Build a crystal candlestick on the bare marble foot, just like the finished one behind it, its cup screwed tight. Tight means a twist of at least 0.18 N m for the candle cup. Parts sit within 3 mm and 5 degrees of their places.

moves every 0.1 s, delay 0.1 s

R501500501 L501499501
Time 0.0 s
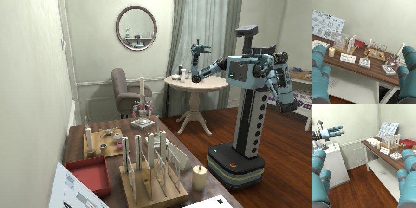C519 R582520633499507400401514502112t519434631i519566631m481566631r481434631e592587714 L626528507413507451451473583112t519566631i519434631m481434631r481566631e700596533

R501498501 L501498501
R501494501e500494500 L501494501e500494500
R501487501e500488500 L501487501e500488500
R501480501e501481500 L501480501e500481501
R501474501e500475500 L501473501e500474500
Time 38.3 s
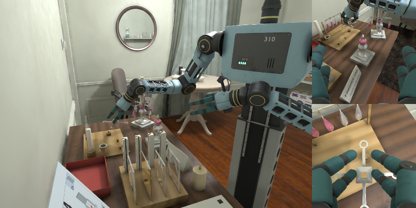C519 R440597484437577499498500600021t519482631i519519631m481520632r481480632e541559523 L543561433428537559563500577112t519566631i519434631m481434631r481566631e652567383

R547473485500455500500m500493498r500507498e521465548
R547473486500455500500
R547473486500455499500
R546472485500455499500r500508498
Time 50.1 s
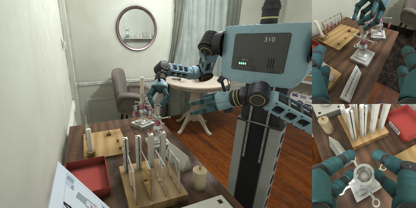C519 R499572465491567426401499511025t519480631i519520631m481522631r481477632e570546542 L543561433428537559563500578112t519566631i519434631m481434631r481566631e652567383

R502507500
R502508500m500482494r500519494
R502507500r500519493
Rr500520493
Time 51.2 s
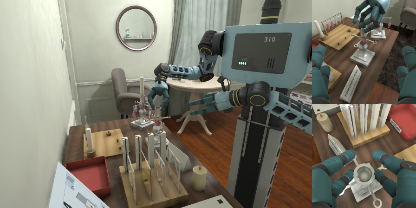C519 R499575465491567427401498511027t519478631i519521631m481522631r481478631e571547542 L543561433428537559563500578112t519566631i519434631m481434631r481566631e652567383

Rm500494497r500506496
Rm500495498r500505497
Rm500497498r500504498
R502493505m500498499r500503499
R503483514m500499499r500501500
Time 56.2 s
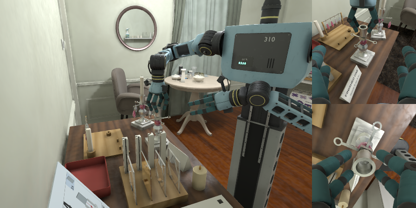C519 R499578468500600500568500573036t519474631i519526631m481526631r481474631e519517541 L543561433428537559563500578112t519566631i519434631m481434631r481566631e652567383

hold
R501500499t500506500i500494500m500494500r500506500
R500500499t500512500i500488500m500488500r500512500
Rt500512500m500488500r500512500
R501500500500502500500t500503499i500496499m500495499r500505499
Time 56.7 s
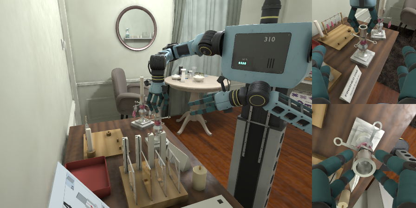C519 R499578468500600500568500573027t519479631i519522631m481522631r481478631e519517541 L543561433428537559563500578112t519566631i519434631m481434631r481566631e652567383

R501501499500510500500t500505498i500492497m500491497r500509497
R501501499500521500500t500507496i500488495m500486494r500512494
R501501499500539500500t500508497i500487495r500513495
R500500499500556500500m500487495
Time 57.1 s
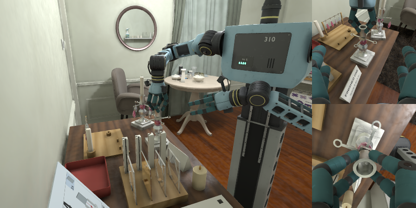C519 R499579468500600500577500563009t519488629i519513629m481515630r481487629e518517541 L543561433428537559563500578112t519566631i519434631m481434631r481566631e652567383

R500499499500568500500
R500499499500573500500e500504498
R501499499500574500500
R501499499500574500500
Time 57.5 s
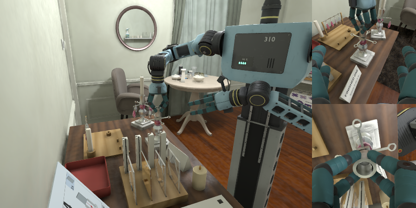C519 R499579468500600500600500506008t519488629i519512629m481515630r481488629e519519541 L543561433428537559563500577112t519566631i519434631m481434631r481566631e652567383

R501500499500575500500
R500500499500575500500e502507499
R500500499500575500500
R500499499500575500500
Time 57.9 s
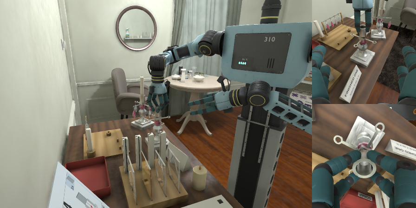C519 R499579468500600500564500423007t519488629i519512629m481514630r481488629e520522541 L543561433428537559563500578112t519566631i519434631m481434631r481566631e652567383

R500499499500575500500
R500500499500575500500
R500500499500575500500
R501500500500575500500e507516498
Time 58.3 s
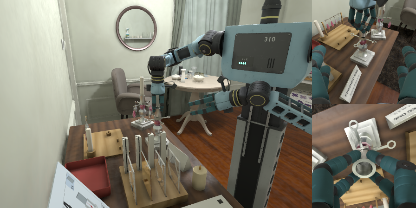C519 R499579468500600500486500401007t519488629i519511629m481514630r481488630e522527540 L543561433428537559563500578112t519566631i519434631m481434631r481566631e652567383

R500499500500575500500
R500500500500575500500
R500500500500575500500
R500500500500575501500e506512497
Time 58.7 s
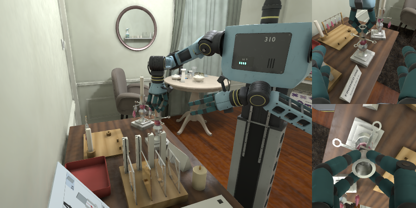C519 R499579468501600500417501444007t519488629i519511629m481513630r481487630e524532539 L543561433428537559563500578112t519566631i519434631m481434631r481566631e652567383

R501499500500574501500e504506499
R500499500500574501500e500499501
R500499500500575501500e501501500
R500499500500575501500e500499501
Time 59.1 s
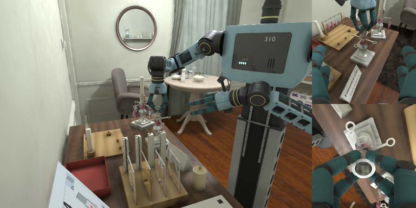C519 R499579468500600500403500524006t519488629i519511629m481513630r481487630e525534539 L543561433428537559563500578112t519566631i519434631m481434631r481566631e652567383

R500499499500575501500
R501499499500573500500e505512496
R501499499499565500500
R501499499500554501500
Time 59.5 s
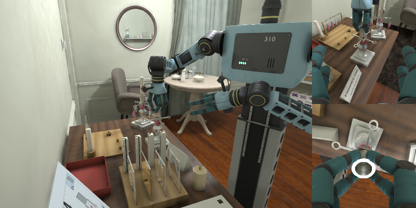C519 R499579468500600500444500583006t519488629i519511629m481513630r481487630e526535538 L543561433428537559563500577112t519566631i519434631m481434631r481566631e652567383

R500499499500535501500
hold
hold
hold
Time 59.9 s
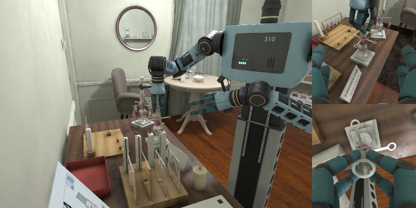C519 R499579468500600500489500599006t519488629i519511629m481513630r481487630e528540536 L543561433428537559563500578112t519566631i519434631m481434631r481566631e652567383

hold
Ri500493497r500510496
R500498499t500501500i500497499m500494498r500506498
R500497499t500494501i500506501m500503500r500497500
R500496499500499500500t500489502i500511502m500509501r500491501
R500497499500491500500t499489502i500512502m500509501r500490501
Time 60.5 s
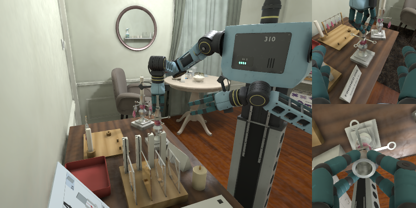C519 R499579468500600500490500600011t519486630i519513629m481515630r481486630e528540536 L543561433428537559563500578112t519566631i519434631m481434631r481566631e652567383

R500497499500479500500i500510502m500509501r500490501
R501499499500459500500i500505500m500505500r500495500
R501499500500442500500i500501500m500501500r500498500
R502499500500430500500e489475509
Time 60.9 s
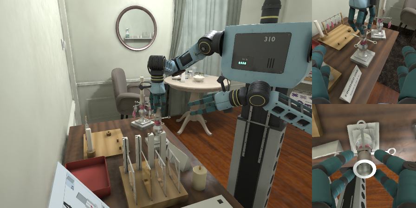C519 R498578467500600500464500593031t518477631i519524631m481524631r481476631e526538537 L543561433428537559563500578112t519566631i519434631m481434631r481566631e652567383

R502499500500425500500r500501500
R502499500499424500500
R501499500499424500500
R501499500500424500500
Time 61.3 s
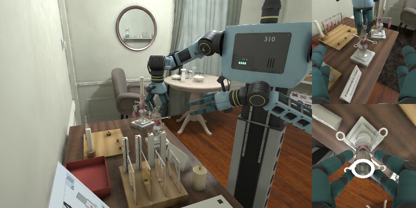C519 R498578467500600500407500536030t518476631i519523631m481523631r481477631e523530539 L543561433428537559563500578112t519566631i519434631m481434631r481566631e652567383

R502499500500423500500
R501499500500423500500e492482502
R501499500500423500500
R502499500500423500500
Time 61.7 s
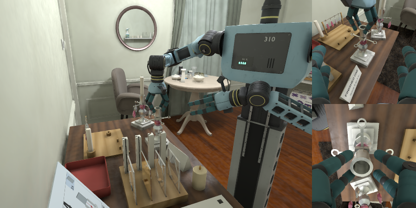C519 R498578467500600500412500452030t518476631i519523631m481523631r481477631e521525540 L543561433428537559563500578112t519566631i519434631m481434631r481566631e652567383

R502499500500423500500
R502499500500424500500
R502499500500424500500e496488501
R501499500500424500500
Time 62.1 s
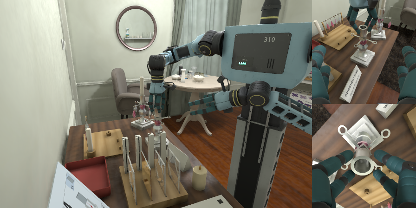C519 R499578467500600500489500401030t518476631i519523631m481523631r481477631e519521541 L543561433428537559563500578112t519566631i519434631m481434631r481566631e652567383

R501499500500423501500
R501500500500423501500
R502499500500423501500
R502499500500423500500
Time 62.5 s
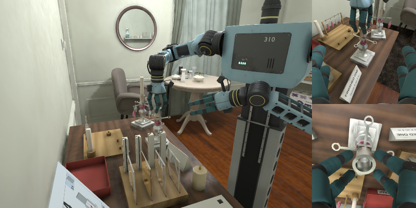C519 R498578467500600500561500420030t518476631i519523631m481523631r481477631e519518541 L543561433428537559563500577112t519566631i519434631m481434631r481566631e652567383

R502499500501424500500
R501499500500424500500e496490499
R501499500500424501500
R501499500500423501500
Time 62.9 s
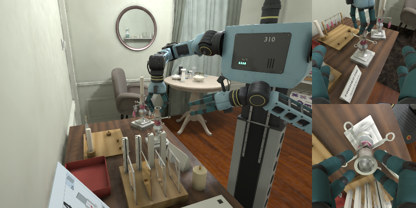C519 R498578467500600500600500494030t518476631i519523631m481523631r481477631e518517541 L543561433428537559563500578112t519566631i519434631m481434631r481566631e652567383

R502499500500425501500e501503500
R502500500500433500500
R502500500500444500500
R501499500500464500500
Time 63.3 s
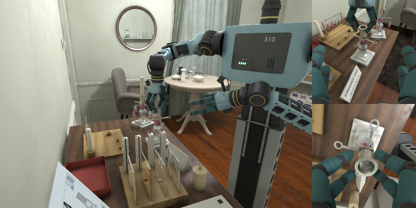C519 R498578467500600500573500568030t518476631i519523631m481523631r481477631e518516541 L543561433428537559563500578112t519566631i519434631m481434631r481566631e652567383

R501499500500481500500
hold
hold
hold
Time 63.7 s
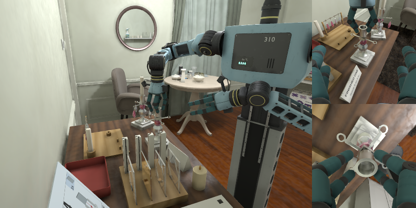C519 R498578467501600500555500584030t518476631i519523631m481523631r481477631e518516541 L543561433428537559563500578112t519566631i519434631m481434631r481566631e652567383

hold
Rt500506499i500490500m500495500r500510500
hold
Rt500506500i500495500m500495500r500504500
Rt500504500i500496500m500500499r500504500
Rt500504500m500501500
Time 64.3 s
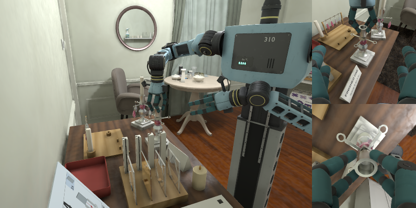C519 R498578467501600500555500584018t518482631i519516631m481520631r481485631e518516541 L543561433428537559563500578112t519566631i519434631m481434631r481566631e652567383

Rt500501499i500496499m500496499r500503499
Rt500503499i500492497m500490498r500507498
Rt500506497i500487494m500485495r500512495
Rt500507497i500486493m500484494r500513494
Ri500487495m500486495
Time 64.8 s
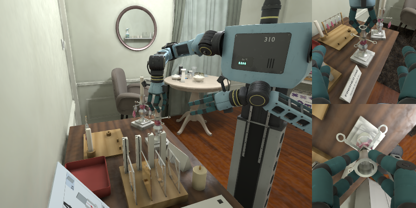C519 R499578467501600500555500584011t518487630i519513631m481518631r481486631e518516541 L543561433428537559563500578112t519566631i519434631m481434631r481566631e652567383

Ri500488495
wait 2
R501499499
R501500499500505501500
R501500499500514501500
R501500499500531501500r500512495
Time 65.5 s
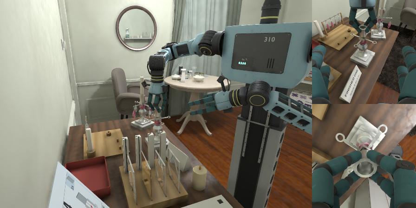C519 R499579467501600500555500583007t518489628i519512630m481516630r481487630e518516541 L543561433428537559563500578112t519566631i519434631m481434631r481566631e652567383

R501500499500550500500
R501500499500565500500
R501500499500573500500
R501500498500576500500e501504500
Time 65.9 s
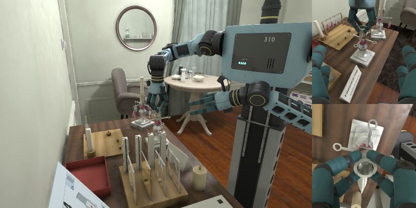C519 R499579468500600500586500551006t518489628i519511630m481516630r481487630e518517541 L543561433428537559563500578112t519566631i519434631m481434631r481566631e652567383

R501500498500577500500t500502500
R500500498500578500500
R500500498500578500500
R500500498500578500500e502507500
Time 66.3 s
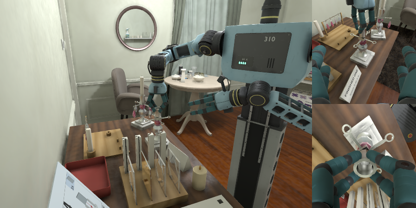C519 R499579468500600500595500468006t518489629i519511630m481515630r481487630e519519541 L543561433428537559563500577112t519566631i519434631m481434631r481566631e652567383

R500501498500577500500t500503499i500490496m500490496
R500500498500577500500i500491496
R500500498500577500500
R500500498500578500500
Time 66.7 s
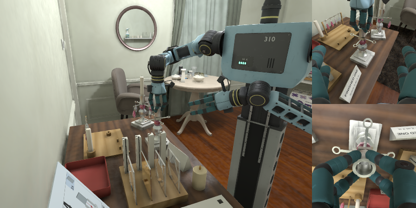C519 R499579467500600500538500407005t519489629i519510629m481514630r481486630e520522540 L543561433428537559563500578112t519566631i519434631m481434631r481566631e652567383

R500501498499578500500e506515498
R500501499499578500500
R500501499499577500500
R500500499500577500500i500492497m500491497
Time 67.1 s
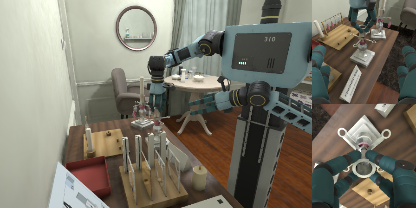C519 R499579467500600500445500417005t519489629i519510629m481514630r481486630e522528540 L543561433428537559563500578112t519566631i519434631m481434631r481566631e652567383

R500500499500577500500
R500500499500578500500e505512496
R500501499500578500500e503508497
R500500499500578501500e499499500
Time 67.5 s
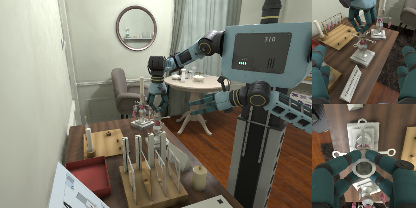C519 R499579467501600500401501488005t519489629i519510629m481514630r481486630e524533538 L543561433428537559563500578112t519566631i519434631m481434631r481566631e652567383

R500500499500578501500e501503499
R500500499500577501500e500499500
R500500499500577500500e503506498
R500500499500572500500
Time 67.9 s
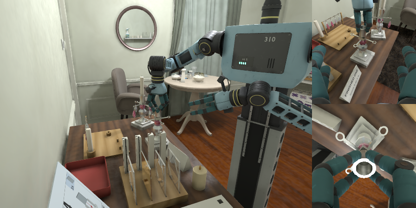C519 R499579467500600500419500559005t519489629i519510629m481514630r481486630e524534538 L543561433428537559563500578112t519566631i519434631m481434631r481566631e652567383

R500500499500563500500
R500500498500547501500
R500500499500528501500t500503498
hold
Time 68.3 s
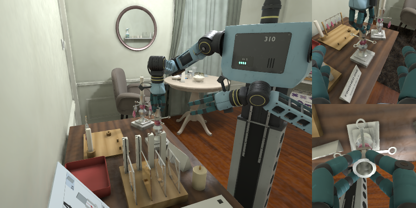C519 R499579467501600500479500598005t519489629i519510630m481515630r481486630e526538537 L543561433428537559563500578112t519566631i519434631m481434631r481566631e652567383

hold
Rm501490496
Rm501490496
Rt500502499i500494497m500492497r500509496
Rt500501500i500498499m500497499r500503499
R500499498t500499500i500501500m500501500r500499500
Rt500497500i500503500m500503500r500497500
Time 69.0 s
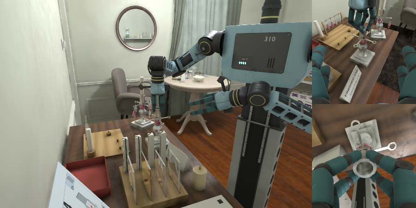C519 R499579467500600500490500600005t519489628i519511630m481515630r481486630e527539536 L543561433428537559563500578112t519566631i519434631m481434631r481566631e652567383

R500498499500499500500t500494500i500505500m500505500r500495500
R500498499500491500500t500492501i500511500m500506500r500492500e496494502
R500499500500479500500t500492502i500512501m500507500r500493501
R500499500500459500500t500494502i500509501m500505500
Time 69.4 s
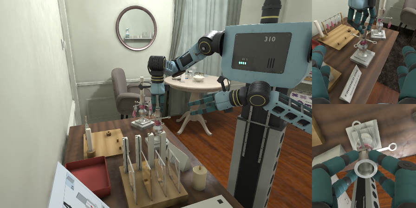C519 R498579467500600500488500599016t519484629i519516630m481521631r481482630e526539536 L543561433428537559563500578112t519566631i519434631m481434631r481566631e652567383

R501499500500442500500t500496502i500503501
R502499500500430500500m500499500
R502499500500425500500e490476507
R502499500499424500500
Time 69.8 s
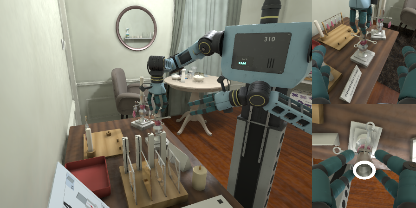C519 R498579467500600500438500578030t519478631i519524631m481526631r481477631e523533538 L543561433428537559563500578112t519566631i519434631m481434631r481566631e652567383

R502499500499424500500m500498500
R502499500500424500500
R501499500500423500500
R501499500500423500500e493483502
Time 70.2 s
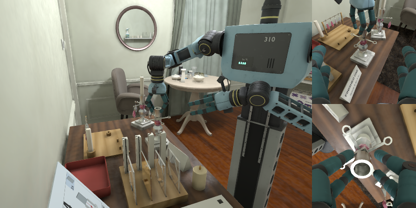C519 R498579467500600500400500504030t519477631i519523631m481523631r481477631e521527540 L543561433428537559563500578112t519566631i519434631m481434631r481566631e652567383

R502500500500423500500
R502499500500423500500
R502499500500423500500
R501499500500423500500
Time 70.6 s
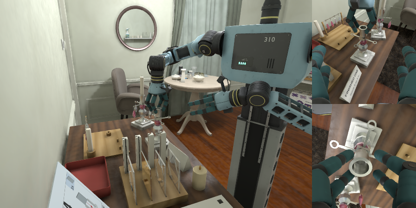C519 R498579467500600500432500427030t519477631i519523631m481523631r481477631e519522540 L543561433428537559563500578112t519566631i519434631m481434631r481566631e652567383

R501499500500424500500e496489500
R501499500500424500500
R502499500500423500500
R502499500500423500500
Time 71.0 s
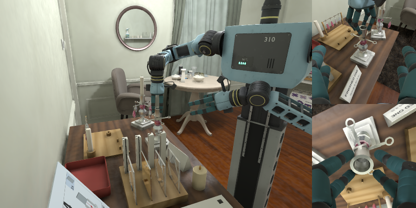C519 R498579467500600500522500402030t519477631i519523631m481523631r481477631e518518540 L543561433428537559563500578112t519566631i519434631m481434631r481566631e652567383

R502499501500423501500
R502499500500423501500
R502499500500423501500e497492499
R502500500500423500500
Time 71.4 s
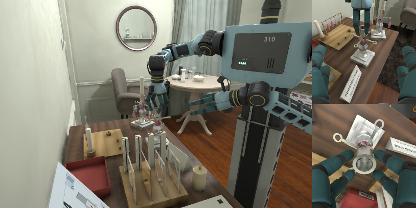C519 R498579467500600500583500445030t519477631i519523631m481523631r481477631e518518541 L543561433428537559563500578112t519566631i519434631m481434631r481566631e652567383

R501500500500423500500
R501499500500424500500
R502499500500425501500
R502499500500433501500
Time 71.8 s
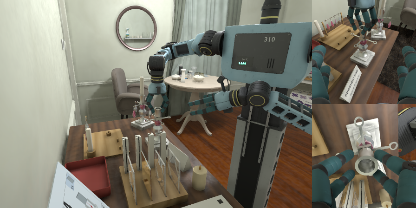C519 R498579467501600500596499528030t519477631i519523631m481523631r481477631e517515540 L543561433428537559563500578112t519566631i519434631m481434631r481566631e652567383

R502499500500444501500
R501499500500464500500
hold
hold
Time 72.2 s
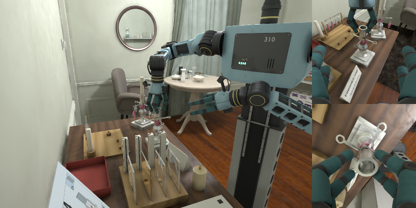C519 R499579467500600500558500581030t519477631i519523631m481523631r481477631e517515540 L543561433428537559563500578112t519566631i519434631m481434631r481566631e652567383

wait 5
R502499500
hold
hold
R502500500t500505500i500495500m500491500r500510500 Lt500488500i500512500m500512500r500488500
hold
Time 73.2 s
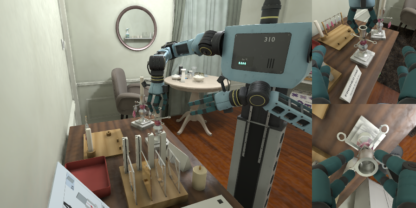C519 R499579467500600500554500584030t519477631i519523631m481523631r481477631e517515540 L543561433428537559563500578112t519566631i519434631m481434631r481566631e652567383

Rt500505500i500495500m500496500r500505500 Lt500489500i500511500m500511500r500489500
R502499500t500505500i500495500m500502500r500504500 Lt500489499i500510499m500510499r500490499
Rt500505500i500495500 Lt500489500i500511500m500511500r500489500
Rt500501499i500498499m500498499 Lt500489500i500511500m500511500r500489500
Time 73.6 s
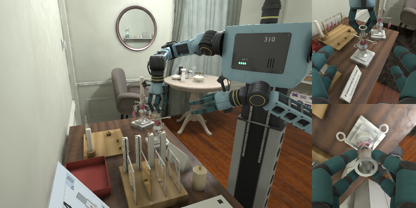C519 R499579467501600500554500584019t519483631i519518631m481519631r481484631e517515540 L543561433428537559563500578089t519552631i519447631m481447631r481553631e652567383

Rt500503499i500494498m500492498r500506498 Lt500495500i500512500m500512500r500488500
Rt500505497i500489495m500486496r500510495 Lt500495500i500504500m500504500r500496500
Rt500508497i500485494m500484495r500513494 Lt500495500i500504500m500504500r500496500
Lt500497500i500503500m500503500r500497500
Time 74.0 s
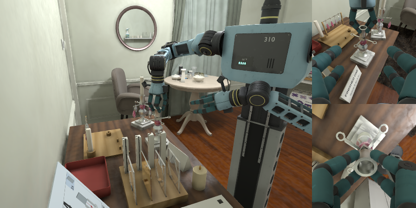C519 R499579467501600500554500584013t519487630i519516631m481517630r481489630e517515540 L543561433428537559563500578067t519542631i519459631m481459631r481541631e652567383

Lt500495499i500509499m500509499r500491499
Ri500488495m500488495 Lt500498500i500503500m500503500r500497500
Lt500493499i500508499m500508499r500492499
R501499499t499505498 Lt500501500i500498500m500498500r500502500
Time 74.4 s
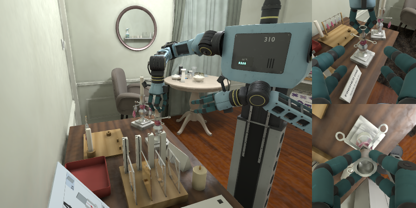C519 R499579467501600500554499584011t519488630i519515630m481514630r481490629e517515540 L543561433428537559563500578057t519537631i519464631m481464631r481536631e652567383

R501500499500505501500
R501500499500514501500
R501500499500530501500
R501500499500549500500
